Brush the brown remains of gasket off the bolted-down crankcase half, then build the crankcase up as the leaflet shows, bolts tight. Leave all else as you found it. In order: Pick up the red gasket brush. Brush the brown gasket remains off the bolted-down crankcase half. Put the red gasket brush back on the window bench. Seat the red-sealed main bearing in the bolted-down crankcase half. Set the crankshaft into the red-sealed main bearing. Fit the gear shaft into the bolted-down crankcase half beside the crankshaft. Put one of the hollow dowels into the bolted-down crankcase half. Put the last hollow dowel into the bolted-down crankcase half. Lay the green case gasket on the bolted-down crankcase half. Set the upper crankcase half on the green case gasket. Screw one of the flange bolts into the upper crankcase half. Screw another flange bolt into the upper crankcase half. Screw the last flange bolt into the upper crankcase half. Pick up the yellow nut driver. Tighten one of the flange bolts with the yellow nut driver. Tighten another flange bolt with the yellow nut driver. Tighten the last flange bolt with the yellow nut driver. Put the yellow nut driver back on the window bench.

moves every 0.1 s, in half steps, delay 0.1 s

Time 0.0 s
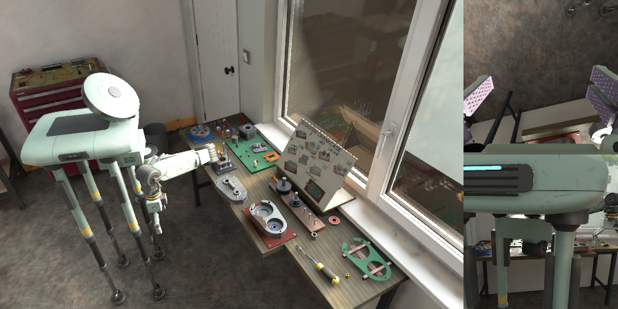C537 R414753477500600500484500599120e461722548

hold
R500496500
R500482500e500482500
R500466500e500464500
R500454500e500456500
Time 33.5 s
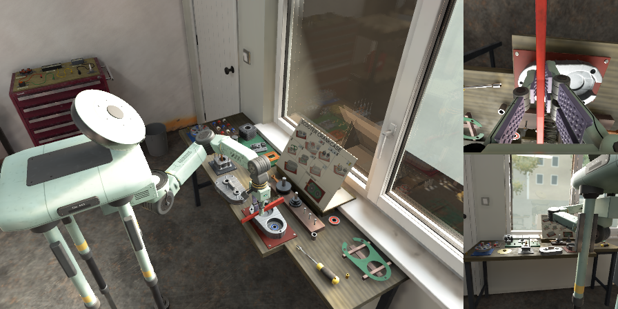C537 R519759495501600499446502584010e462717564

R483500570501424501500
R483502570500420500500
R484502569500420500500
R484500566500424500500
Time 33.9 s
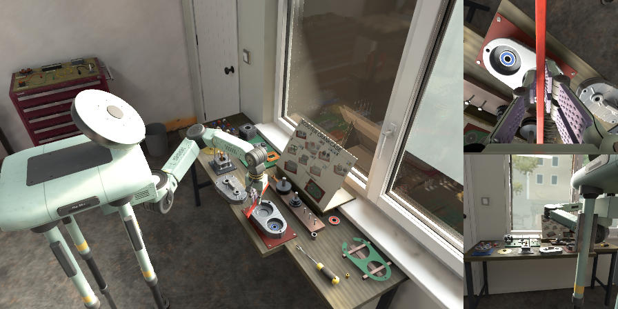C537 R516759508500600500412500547010e451712569

R484500566500424500500
R484500566500422500500
R484500566500422500500e450502516
R483500567500422500500e451506515
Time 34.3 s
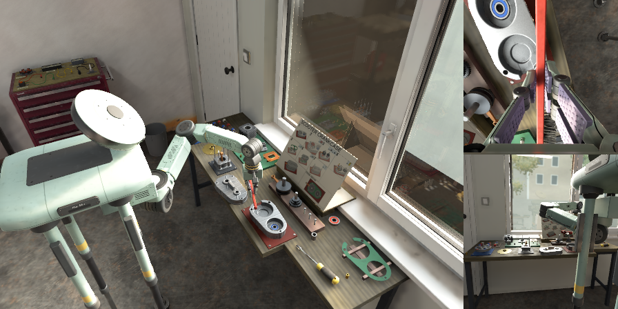C537 R512759525500600500402500482010e439708574

R484500569501422501500e447490510
R484498566501424501500
R484498566501422499500
R484500566501422499500
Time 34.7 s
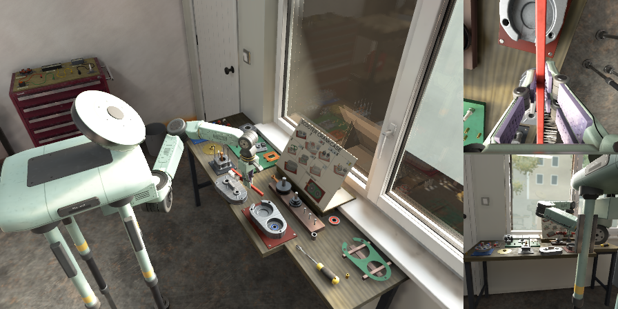C537 R509759540500600500429500429010e428707576

R483500567500422500500
R484500566500422500500
R484500566501422501500e471512507
R484500569501422501500e474520510
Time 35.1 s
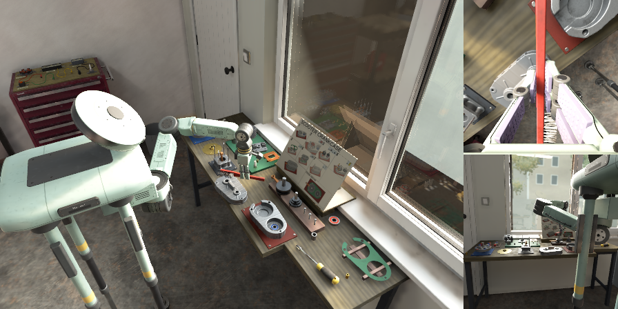C537 R505759554500600500482500402010e418704576

R484500569500422500500
R484500569500420500500
R483498567501420499500
R484500566503424500500e480508502
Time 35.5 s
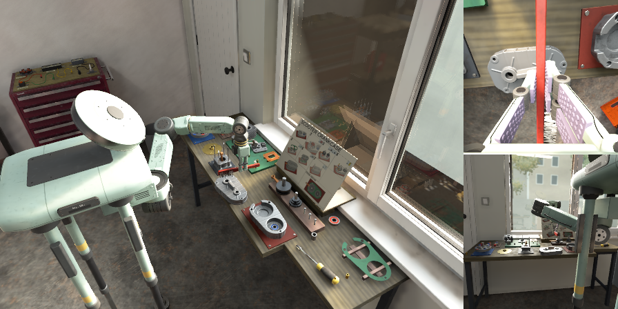C537 R501759569500600500541500409010e412705577

R484500566500422500500e487518507
R484500566500422500500e486506502
R483498567500422500500
R484500566500422500500
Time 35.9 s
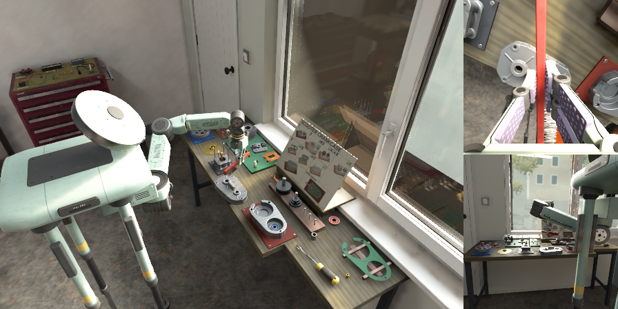C537 R498759584500600500586500448010e408706577

R483500567500422500500
R484500569501422501500
R486498556503434500500
R491500541501452499500
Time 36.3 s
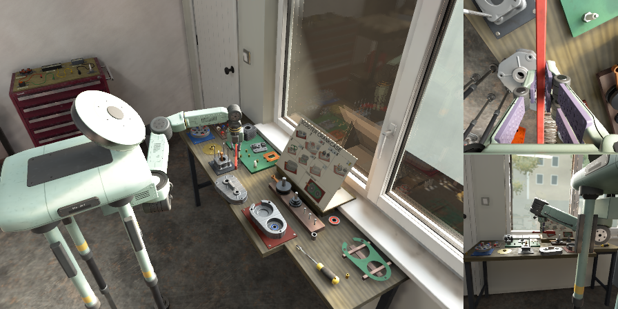C537 R494759599500600500600500504010e407704577

R495500524500472500500
R498500507500490500500
hold
hold
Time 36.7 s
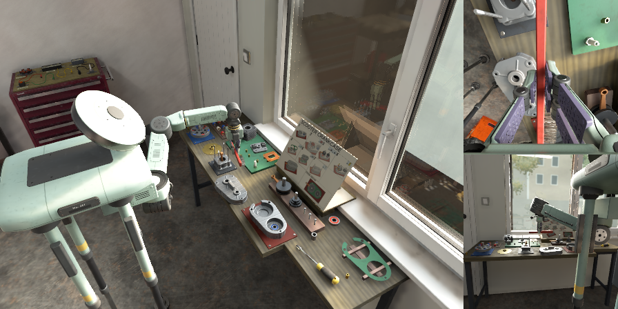C537 R493759603500600500597500522010e407703576

hold
B500501500
B502504500
B503508500
B504511500
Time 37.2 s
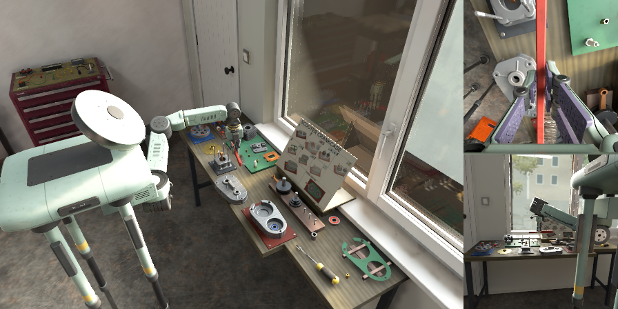C537 R493759604500600501598500522010e407703577

B506514500
B507517500
B508521500
B509524500
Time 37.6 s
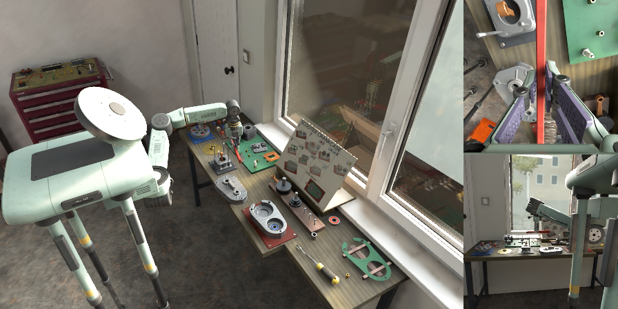C537 R493759611500600500598500522010e406703583

B510527500
B511529500
B513532500
B513534500
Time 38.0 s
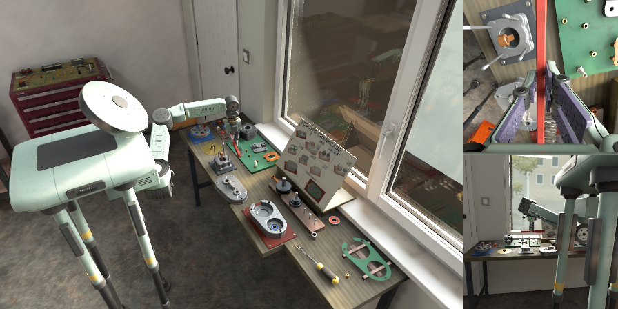C537 R491759624500600500598500522010e405703596

B514536500
B515538500
B515539500
B516541500
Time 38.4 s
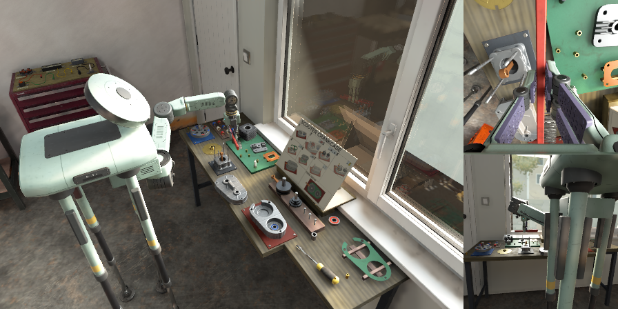C537 R490759642500600500598500522010e404703612

B516542500
B517543500
B517544500
B517545501
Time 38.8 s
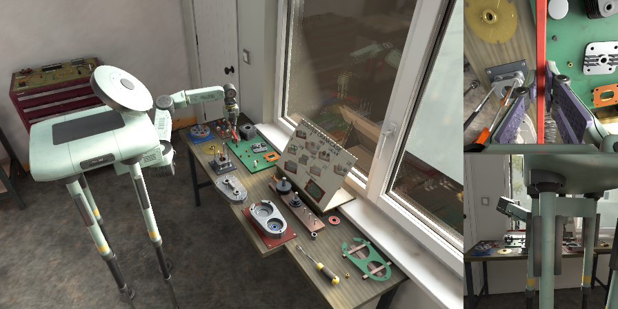C537 R488759662500600500598500522010e402703632

B517545501
B517544500
B517543500
B517544500
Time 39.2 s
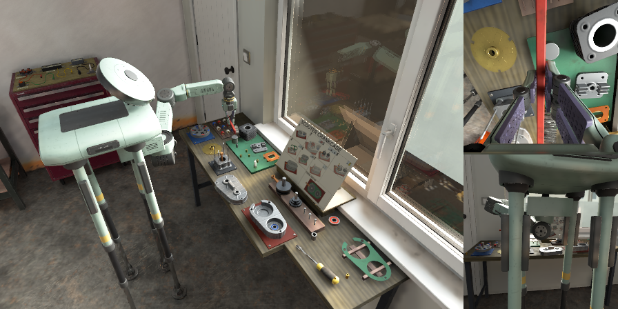C537 R486759683500600500598500522010e400703653

B517543500
B516542500
B515539500
B515538500
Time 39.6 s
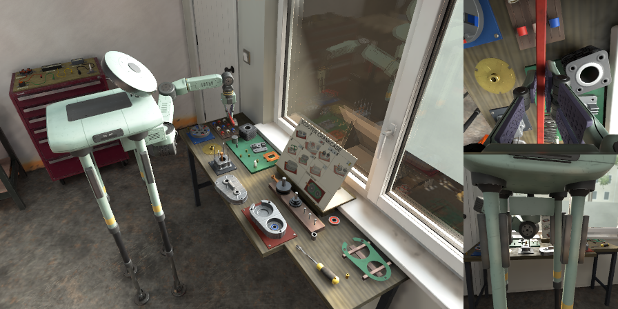C537 R484759703500600500598500522010e398703674

B514536500
B513534500
B513532500
B512530500
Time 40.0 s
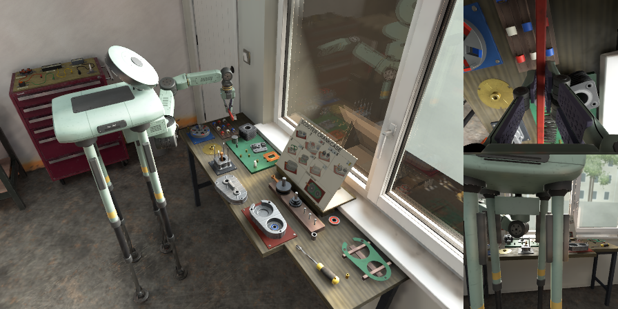C537 R483759720500600500598500522010e397703691

B510527500
B509525500
B508521500
B507518500
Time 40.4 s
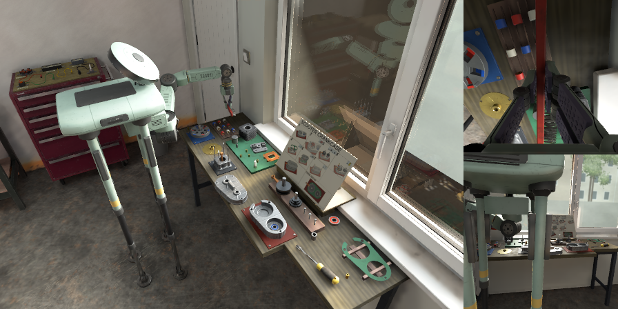C537 R482759732500600500598500522010e396703704

B506515500
B505512500
B503508500
B502505500
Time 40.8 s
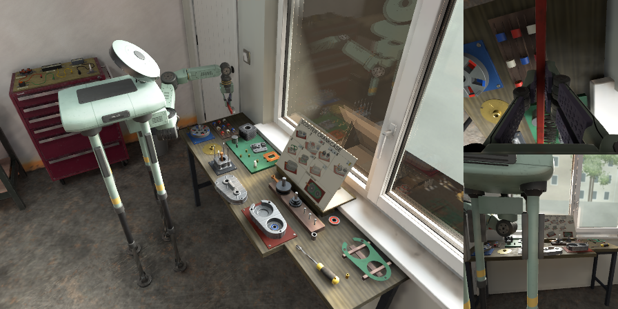C537 R481759739500600500598500522010e395703711

hold
hold
hold
hold
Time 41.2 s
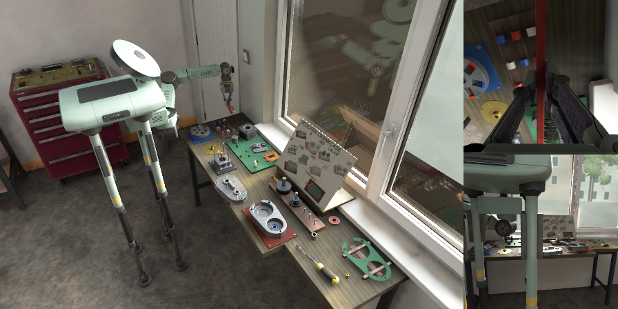C537 R481759740500600500598500522010e395703713

hold
R511510506
R523522514
R539540524503500500500
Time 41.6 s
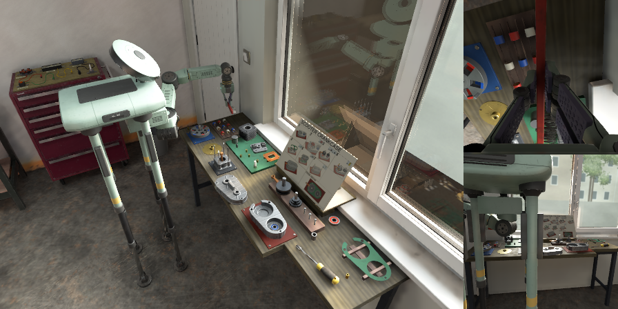C537 R483760741500600500598500522010e396704713

R552554533
R561558537504500502500
R561562537
R555568534504498499500
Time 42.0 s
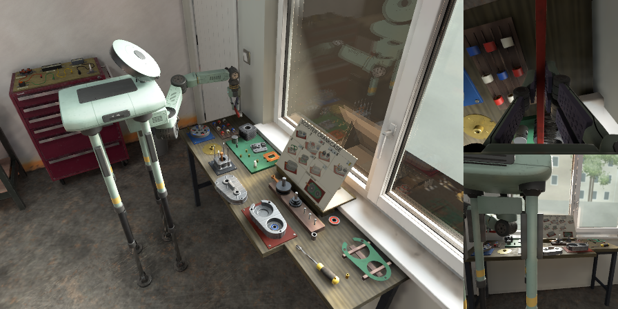C537 R495772748499600502598501522010e408710715

R547572528
R532574520504500499500
R519574512
R511566506
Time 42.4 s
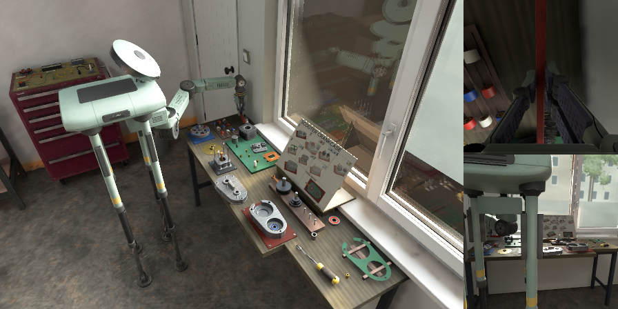C537 R503788753499600504597500523010e420720715

R506554503
R503538500
R501526499
R500512500
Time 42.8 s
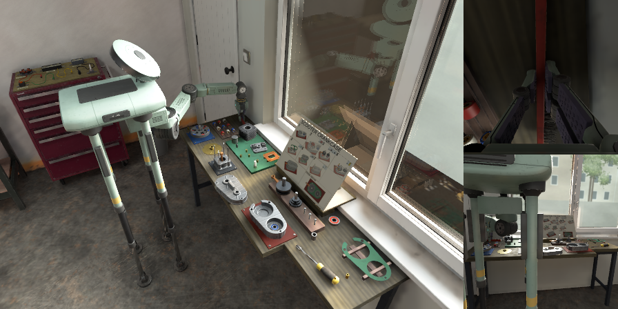C537 R504799754499600504597500523010e422726716

R500504500
hold
hold
R500500500499500501520
hold
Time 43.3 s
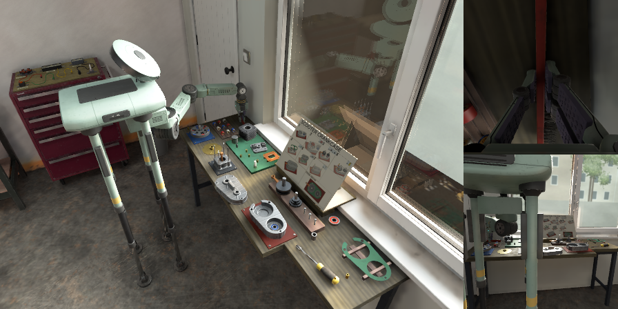C537 R504800754499600504597500523010e422727716

R500500500500500500500
hold
hold
hold
